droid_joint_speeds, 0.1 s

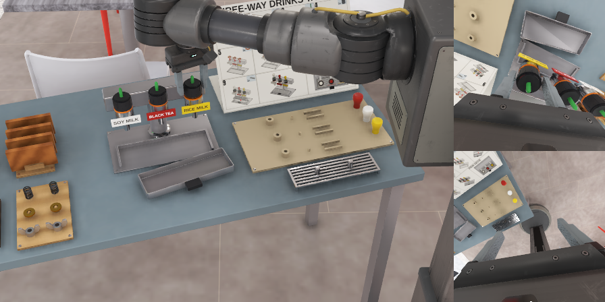R joints 145 -6 -133 103 -29 44 -158, 457 -7 448, 0 0 -100, 0 -100 0, 110. L joints 87 72 -100 87 -77 -1 132, 443 583 193, 1 0 -100, -45 89 0, 54. Torso joints 864. Base. Camera -840 465 1131, 74 2 -67, 0 -100 -3

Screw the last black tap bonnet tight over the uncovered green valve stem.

[0.00, 0.00, 0.00, 0.00, 0.00, 0.00, 0.00, 0.00, -0.01, 0.00, 0.00, -0.03, 0.01, 0.00, 0.01, 0.88, 0.000, 0.000, 0.000, 0.00]
